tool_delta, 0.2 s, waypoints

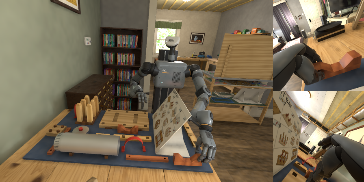R 75 446 924, 8 65 -76, 6 -76 -65, 96, tips 17 -13 122, 29 106 123, 6 107 125, -18 107 121. L 343 529 525, -32 92 -24, -6 23 97, 25, tips 15 -26 123, 25 -67 125, 6 -68 125, -14 -61 121. Base. Camera 1322, 2 34 94, 100 -5 0

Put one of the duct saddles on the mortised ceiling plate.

R500501500t500500500i500500500m500500500r500500500 L486477414500500500486t506471489i498518494m500512496r500500500 B500500500
